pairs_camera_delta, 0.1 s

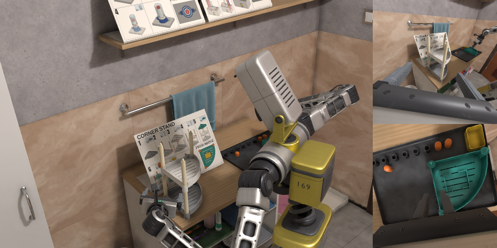R 471 74 2075, -13 72 68, 81 -31 49, 28. L -82 250 1407, 7 -24 97, 99 15 -3, 110. Base. Camera 1171, -6 -88 -47

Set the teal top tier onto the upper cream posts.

R: position x=-3 y=+15 z=+15 | L: position x=+0 y=+0 z=+0 | base forward=+0 left=+0 turn_left=+0.0
